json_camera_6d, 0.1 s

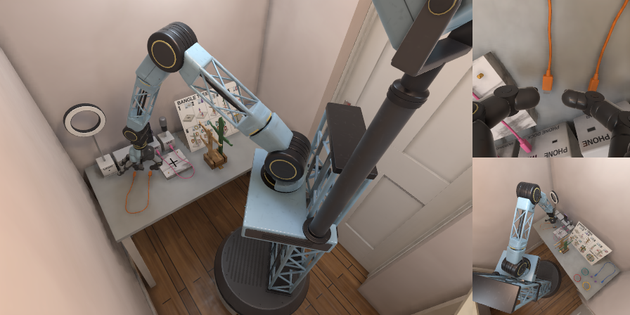R -453 59 1307, -9 64 76, -99 4 -15, 25, tips 0 -26 157, 30 124 157, 0 23 160, -30 124 157. Camera 1902, 7 -66 -74
{"arm": {"position": [-0.453, 0.059, 1.307], "rotation": [0.122, 0.765, -0.632, -0.989, 0.037, -0.146], "gripper": 0.025, "thumb": [0.000, -0.026, 0.157], "index": [0.030, 0.124, 0.157], "middle": [0.000, 0.023, 0.160], "ring": [-0.030, 0.124, 0.157]}}

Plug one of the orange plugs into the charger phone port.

{"arm": {"position": [-0.452, 0.071, 1.319], "rotation": [0.112, 0.771, -0.627, -0.990, 0.030, -0.140], "gripper": 0.025, "thumb": [0.000, -0.026, 0.158], "index": [0.030, 0.125, 0.157], "middle": [0.000, 0.023, 0.159], "ring": [-0.030, 0.124, 0.158]}}
